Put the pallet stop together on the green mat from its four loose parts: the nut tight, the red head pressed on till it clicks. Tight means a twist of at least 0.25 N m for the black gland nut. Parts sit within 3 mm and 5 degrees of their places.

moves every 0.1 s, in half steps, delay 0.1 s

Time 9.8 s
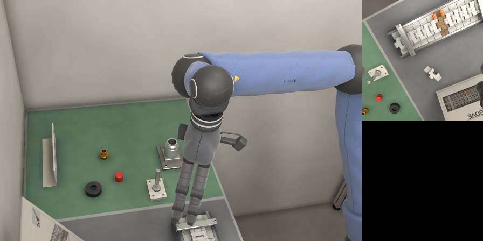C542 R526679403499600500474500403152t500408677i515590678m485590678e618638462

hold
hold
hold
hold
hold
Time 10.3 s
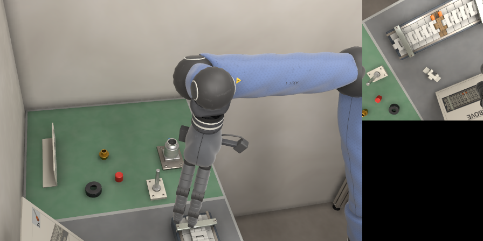C542 R526679402499600500474499404152t500408677i515590678m485590678e619638460

hold
hold
R503496497
R503490497e497496503
R503482497e496486502
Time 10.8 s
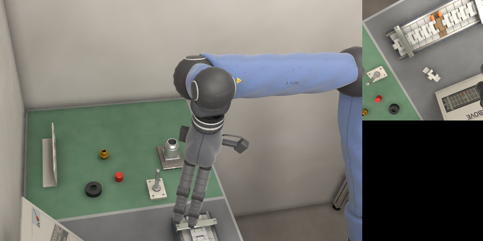C542 R526679402499600500474500404152t500408677i515590678m485590678e619638460

R500476497e496478502
R500470497e496472502
R503462497e496466505
R503454497e496462505
R503450497e497462503
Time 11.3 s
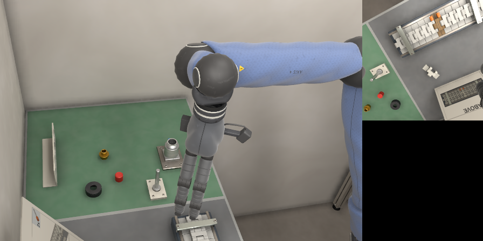C542 R526671402499600500474500404152t500408677i515590678m485590678e619631460

R501450498e499462504
R501452498e496462505
R503456497e496462505
R501458496e496462502
R501458496e496462502
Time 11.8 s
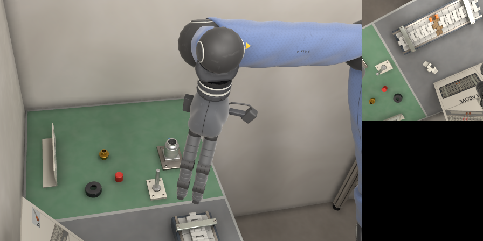C542 R526658402499600500474500404152t500408677i515590678m485590678e619620460

R503456497e497462503
R501458498e497462503
R501458498e497462503
R503458497e495462503
R503456497e496460505
